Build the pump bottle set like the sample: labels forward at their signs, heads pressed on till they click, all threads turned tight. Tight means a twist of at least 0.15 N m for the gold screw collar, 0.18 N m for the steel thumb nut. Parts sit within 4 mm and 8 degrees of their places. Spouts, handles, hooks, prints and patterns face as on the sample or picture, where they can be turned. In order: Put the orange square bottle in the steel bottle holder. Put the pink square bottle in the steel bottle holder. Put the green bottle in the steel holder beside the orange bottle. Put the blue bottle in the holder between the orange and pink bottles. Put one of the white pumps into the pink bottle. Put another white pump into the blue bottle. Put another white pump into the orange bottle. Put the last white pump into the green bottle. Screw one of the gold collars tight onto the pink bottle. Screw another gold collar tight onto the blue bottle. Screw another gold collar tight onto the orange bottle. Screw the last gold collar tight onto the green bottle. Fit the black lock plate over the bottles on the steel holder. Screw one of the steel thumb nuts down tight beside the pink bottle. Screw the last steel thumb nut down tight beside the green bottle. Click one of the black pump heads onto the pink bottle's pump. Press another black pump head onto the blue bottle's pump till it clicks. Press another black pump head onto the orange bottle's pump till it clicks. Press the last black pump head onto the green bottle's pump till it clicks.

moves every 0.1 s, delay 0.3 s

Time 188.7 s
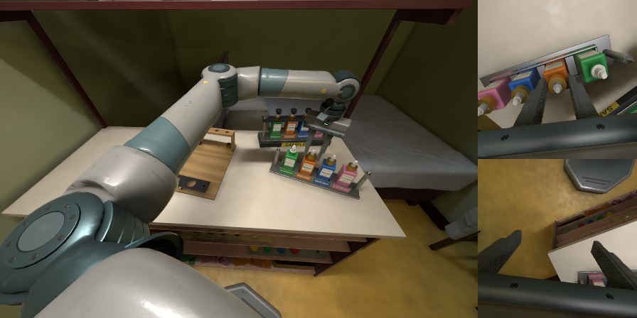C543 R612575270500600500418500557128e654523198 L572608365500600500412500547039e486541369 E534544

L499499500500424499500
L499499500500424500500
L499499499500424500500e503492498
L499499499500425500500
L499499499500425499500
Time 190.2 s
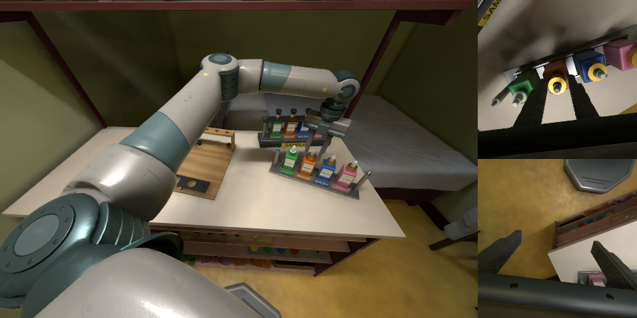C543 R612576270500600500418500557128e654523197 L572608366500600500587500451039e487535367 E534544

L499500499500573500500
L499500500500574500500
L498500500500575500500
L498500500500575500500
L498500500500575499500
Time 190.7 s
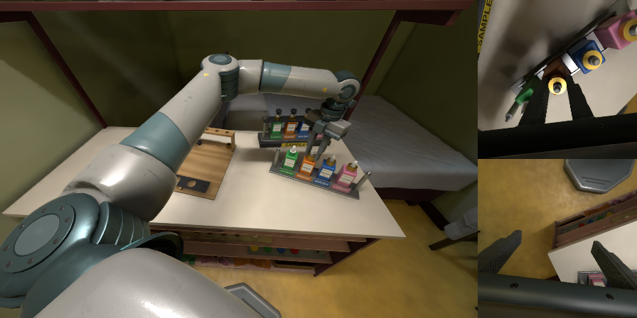C543 R612576270500600500418500557128e654523197 L572608365500600500551500414031e487536368 E534544

L498500500500575500500
L498500500500575500500e502505500
L499500500501575500500
L499500500501575500500
L499500500500576500500
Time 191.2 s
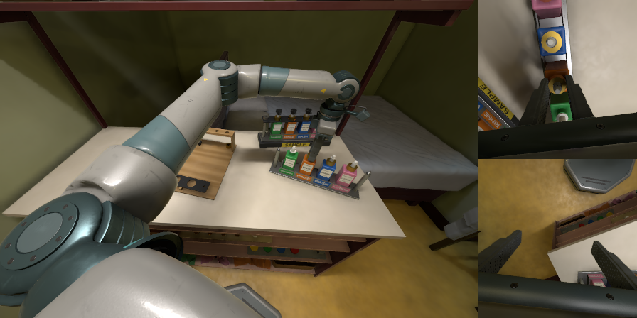C543 R612576270500600500418500557128e654523198 L572608365500600500452500412031e487539368 E534544

L499500500500576500500
L499500500500575499500
L499500500500575499500
L499500500500575499500
L499500500500576499500
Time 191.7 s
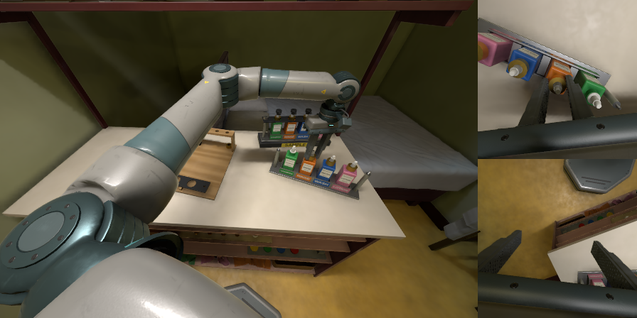C543 R612576270500600500418500557128e654523198 L572609365499600500400499498031e487541368 E534544

L499500499500572500500e500504500
L499500499500552500500
L499500499500530500500
hold
hold
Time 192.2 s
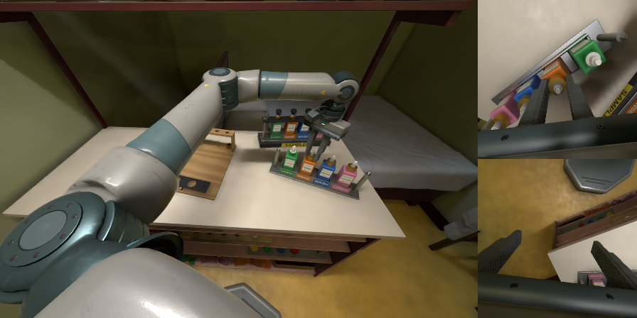C543 R612576270500600500418500557128e654523198 L572609365500600500447500585031e487543369 E534544

hold
hold
hold
L499500500500477499510
L499500500500453499508
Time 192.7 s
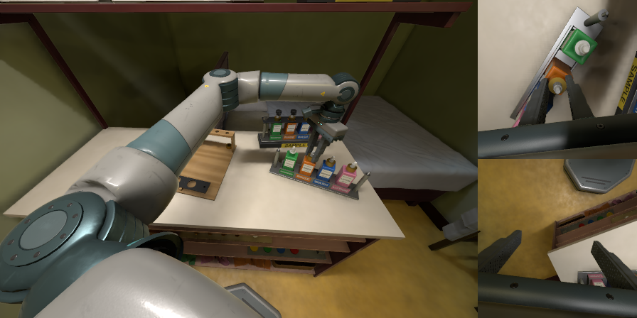C543 R612577270500600500418500557128e654524198 L572609365500600500470500596031e487544369 E534544

L499500500500435499500
L499500500500427500500e503495498
L499500500500425500500
L499498500500424500500
L499498499500425499500
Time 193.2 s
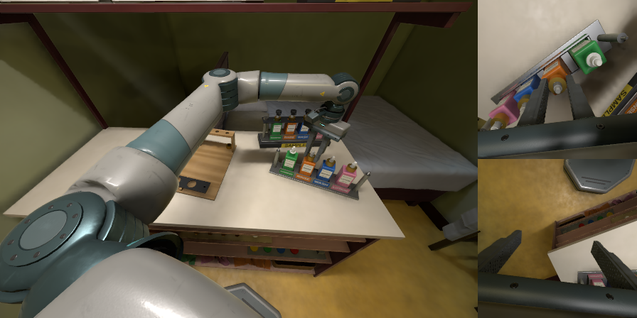C543 R612577270500600500418500557128e654524198 L572610365500600500430500572039e487544369 E534544

L499498499500425499500
L498499500500425499500
L499499500500425500500
L499499500500425500500
L499499500500425500500e502495499
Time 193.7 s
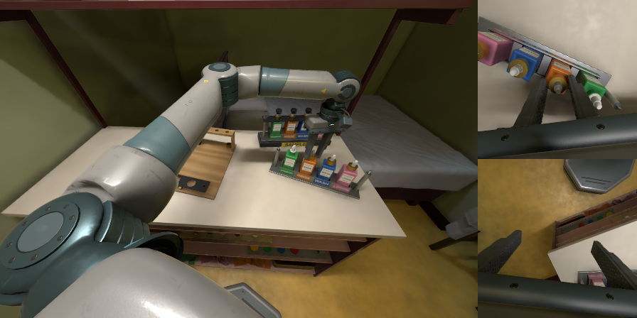C543 R612575270500600500418500557128e654523198 L572608365500600500403500476039e487540368 E534544

L499499500500425500500
L499499500500424500500
L498499499500424500500
L499499500500425500500e502493498
L499498500501425499500
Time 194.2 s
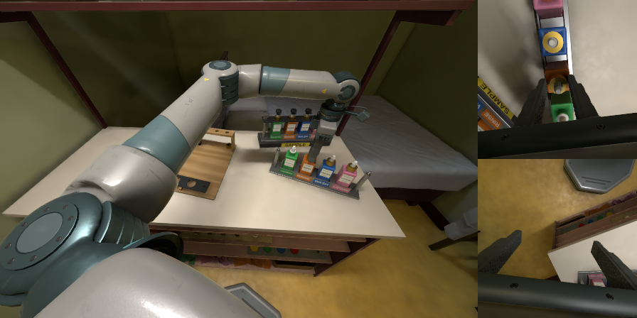C543 R612576270500600500417500557128e654523197 L572609366500600500472500404039e487539368 E534544

L499498500501425499500
L498499499500425500500
L499499499500432500500
L499499500500471500500
L499499500500516500481
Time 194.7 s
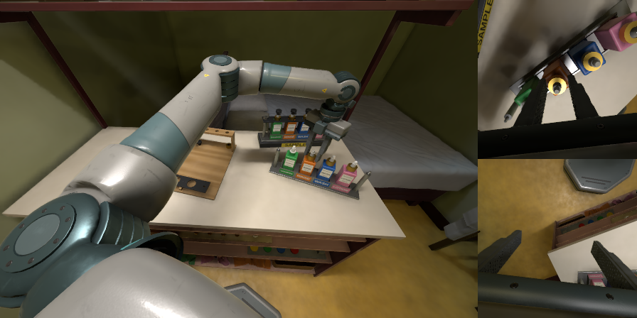C543 R612576270500600500418500557128e654523197 L572609366500600500568500427039e487536368 E534544

L498499500500551500500
L498500499500567500500
L498500500500573500500
L498500500500574500500e501505500
L498500500500575500500
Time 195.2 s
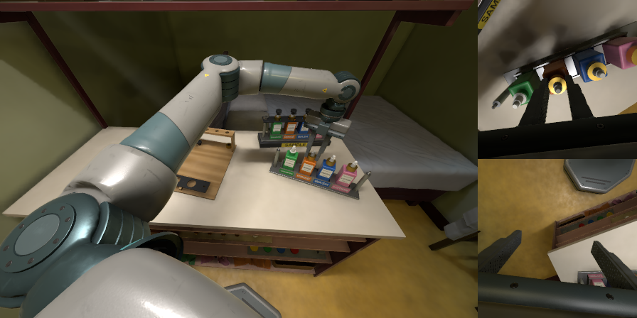C543 R612576270500600500418500557128e654523197 L572609365500600500574500433030e487535367 E534544

L498500500500575499500
L498500500500576499500
L499499500501576499500
L499499500501576499500
L499499500501575500500
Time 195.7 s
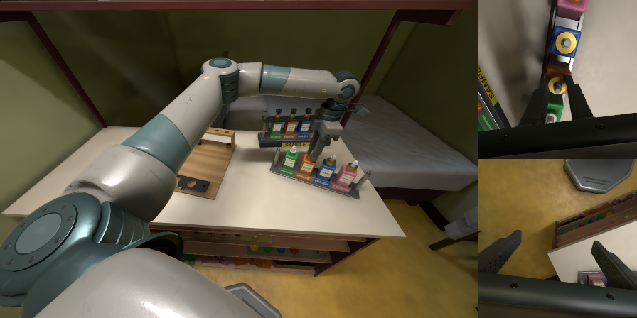C543 R612576270500600500418500557128e654523198 L572608365500600499481499402030e487537368 E534544

L499499500501575499500
L499499500500575499500
L498500500500576499500e502503500
L499500500500576499500
L499500500500577499500
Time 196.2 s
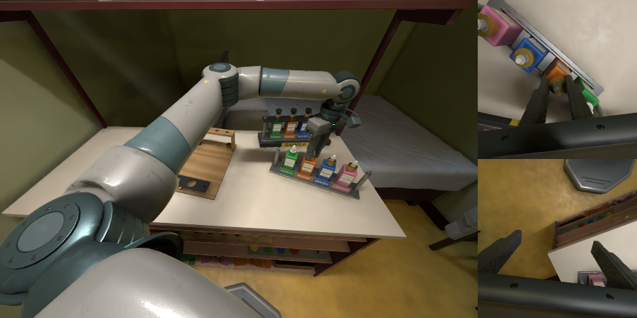C543 R612576270500600500418500557128e654523198 L572608365499600500406499467030e487540368 E534544

L499500499500577500500
L499499499500577500500
L499499499500574500500
L498499499500554500500
L498499499500532500500
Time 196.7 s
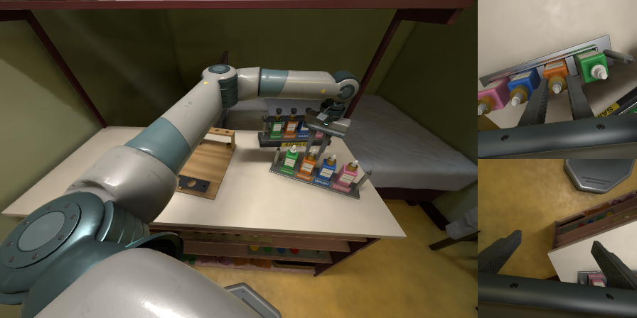C543 R612575270500600500418500557128e654523197 L572608365500600500423500564032e487541368 E534544

hold
hold
hold
hold
hold
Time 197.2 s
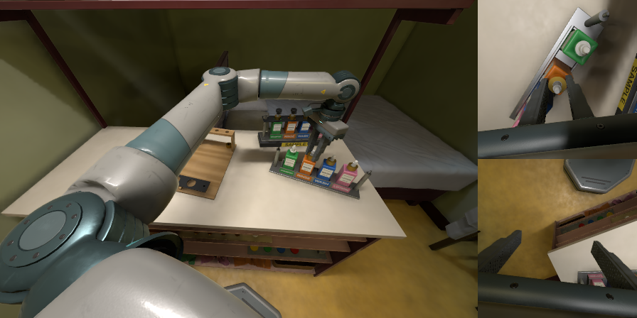C543 R612575270500600500418500557128e654523197 L572608365499600500470500595031e487543369 E534544

L499499500500511499500
L499499500500521499500
L499499500500520499500
L498499499500513500500
hold
hold
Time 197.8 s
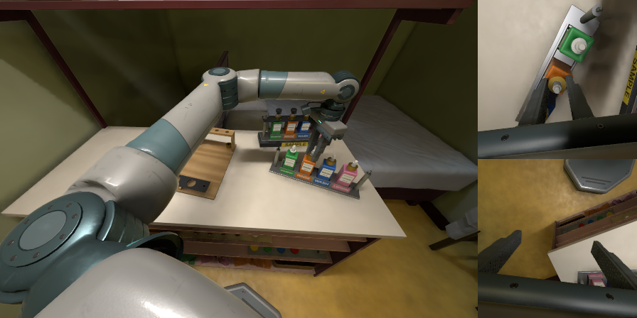C543 R612575270500600500418500557128e654523197 L572608365500600500483500599031e487543369 E534544

hold
hold
hold
L499499500500501500510
hold
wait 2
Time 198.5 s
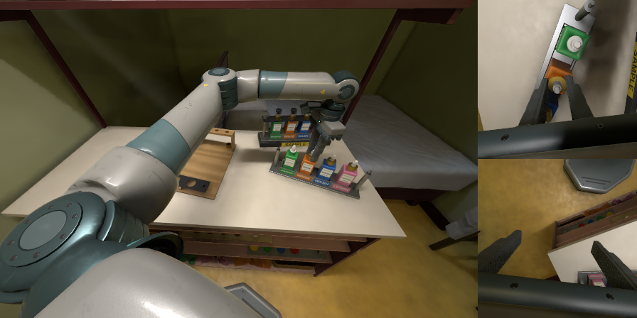C543 R612575270500600500418500557128e654523197 L572608365500600500489500599030e486543369 E534544

L498496499
L498478499
L496458501500499500500
L482448511500489500500
L466450522500478500500e470473505
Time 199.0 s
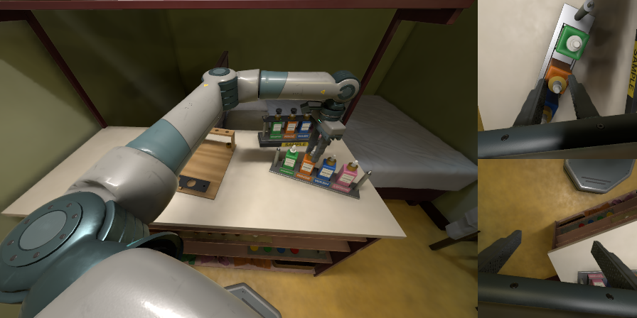C543 R612575270500600500418500557128e654523197 L572608365500600500490500600040e487543369 E534544

L449463535500467500500e454478509
L438476544500461500500
L434490551500459500500
L434499554499460500500
L437507557499462500500
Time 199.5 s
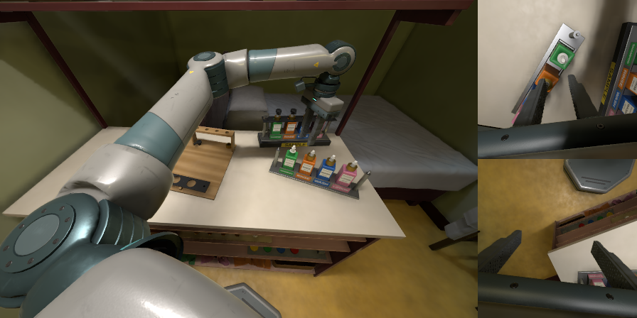C543 R612576270500600500418500557128e654523198 L561591373500600500467500594040e479534370 E534544

L439512558499464500500
L440517559499466500500
L440520558499467500500
L439522557499466500500e465512500
L438525553498465500500
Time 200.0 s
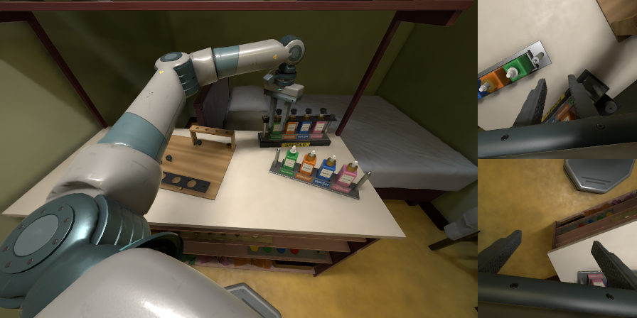C543 R612576270500600500418500557128e654523197 L537592395501600499423501564040e457535373 E534544

L438528549496465499500
L438531544494465498500
L440535538491465497500
L442538532488466496500
L447539522484468496500
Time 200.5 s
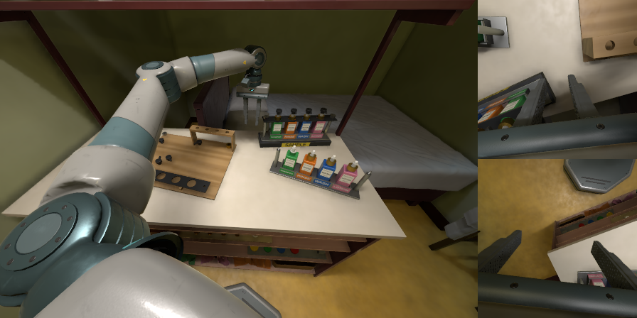C543 R612576270500600500418500557128e654523197 L513602417502600495402503521040e442540374 E534544

L453538512482471496500
L461534502480474496500
L469530495480477495500
L477525490481481496500
L482522487483484496500
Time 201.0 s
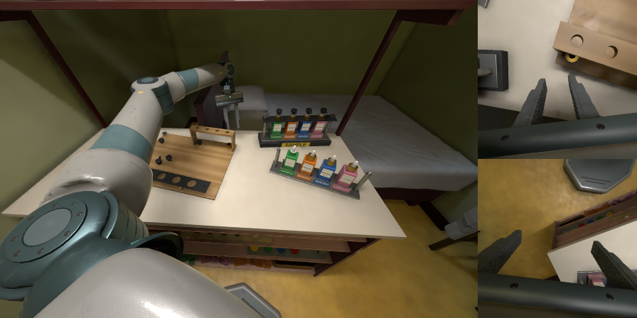C543 R612575270500600500418500557128e654523197 L492617428513597478404507475040e434550373 E534544

L487518485485487497500
L490514485487490498500
L494509488491494499500
L497504493495497499500
hold
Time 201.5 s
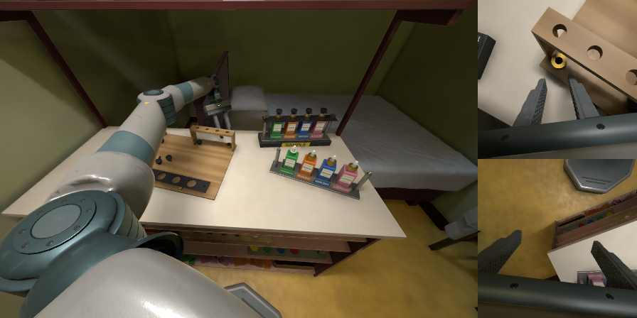C543 R612576270500600500418500557128e654523197 L483627425526588460413503450040e434559373 E534544

hold
L500498498
hold
L503500493497500499500
L509504483493500496500
L513507477490500494500
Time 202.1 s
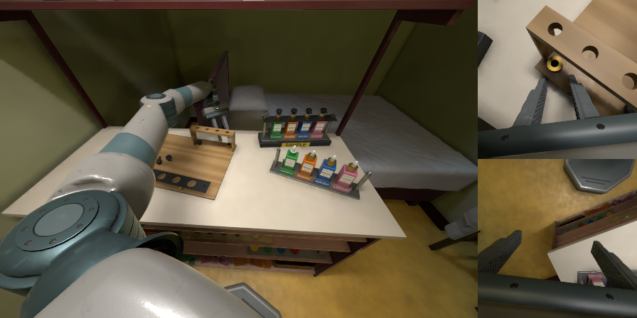C543 R612576270500600500418500557128e654523197 L482629423528585455415500447040e435562373 E534544

L513507478489500493500
L510505483491500494500
L508503487494500496500
L506502489496500497500
L504501492
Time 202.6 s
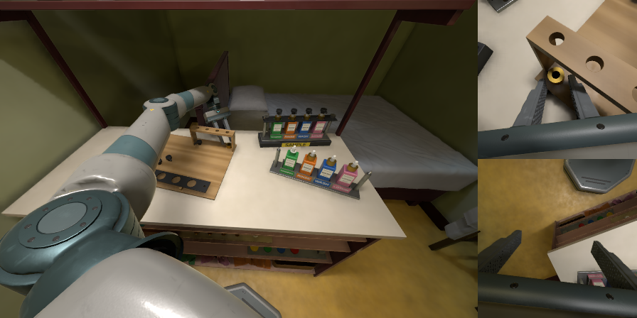C543 R612576270500600500418500557128e654523197 L486631417533578447415500447040e436566373 E534544

hold
L500500496500500500500
L500499497
L500499498500500500460
hold
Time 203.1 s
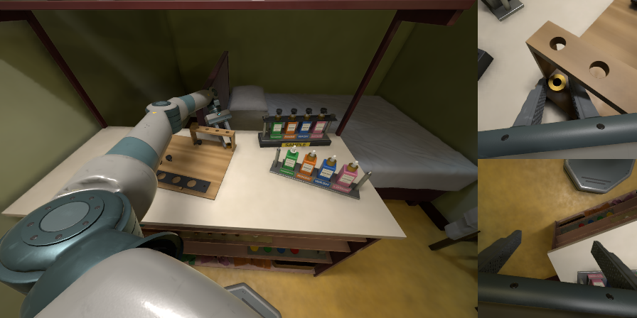C543 R612576270500600500418500557128e654523197 L488633414536574443415500447040e437568372 E534544

hold
hold
hold
hold
hold
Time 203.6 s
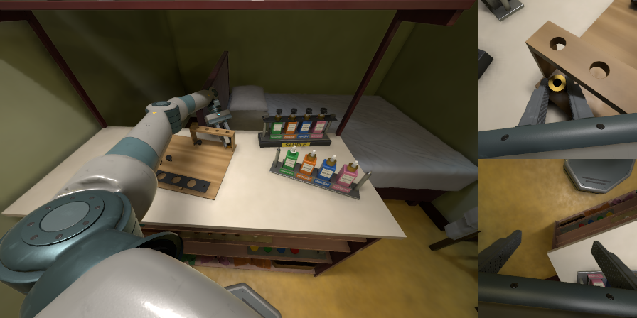C543 R612576270500600500418500557128e654523197 L488633414536574443415500447031e437568372 E534544

hold
L500498497
hold
L500498497
hold
L500499498
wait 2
L497496503503500502500
L493494509506500503500
L489490516509500505500
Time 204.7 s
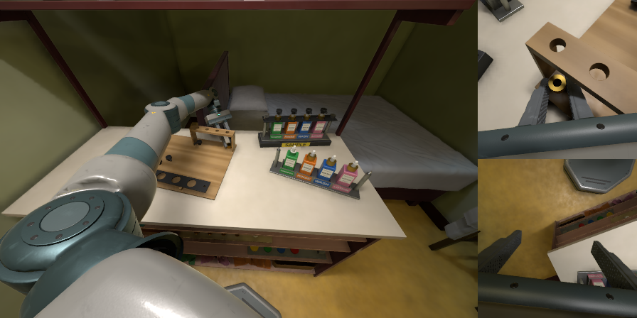C543 R612576270500600500418500557128e654523197 L488633414536574443415500447031e436568372 E534544

L487487520511500507500
L490482523514500509500
L495478523516500511500e496472501
L502467522519499512500
L509456518520498513500
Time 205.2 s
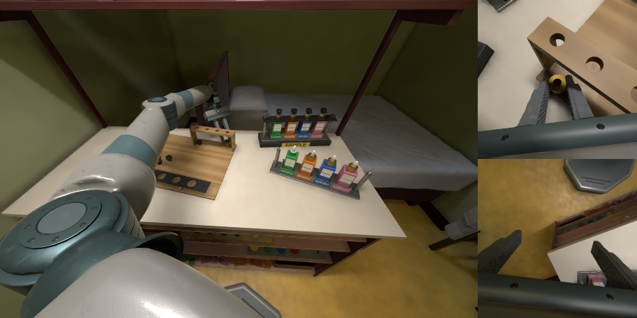C543 R612576270500600500418500557128e654523197 L485630419531581450415500447031e435565372 E534544

L517441510519492512500
L525432501515485510500
L538432487508475506500
L549440474503467501500
L557454462498461495500
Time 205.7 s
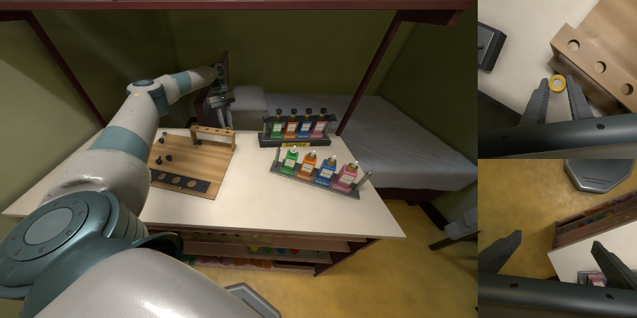C543 R612576270500600500418500557128e654523197 L487615427518595474418500443031e430552372 E534544

L562465454496458490500e481490494
L564476447494457486500e477496493
L564482444493458484500e480499494
L564488442493460484500e484502495
L562492444495461484500e491500497
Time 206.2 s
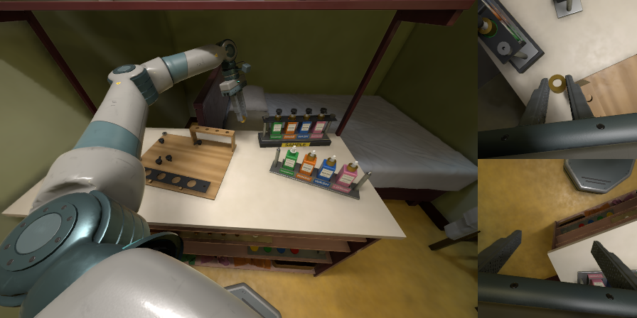C543 R612576270500600500418500557128e654523197 L508594415528595488453503412031e424542370 E534544

L558495447497463484500
L554496451499466484500
L551497453501470484500
L550498454502473485500
L547501457502477487500
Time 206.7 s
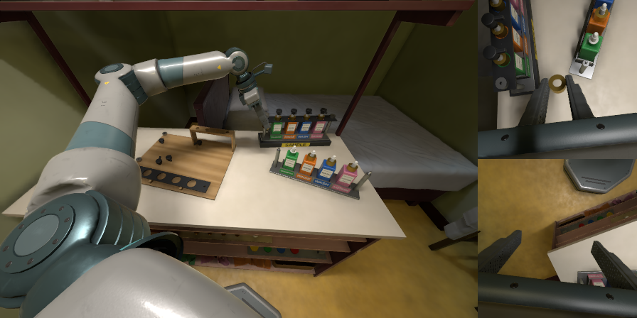C543 R612576270500600500418500557128e654523197 L532591394549587505507502400031e417541368 E534544

L544505461502482489500e537503511
L535509469502487492500e535505510
L526513477502492494500e532507507
L516511485501495496500
hold
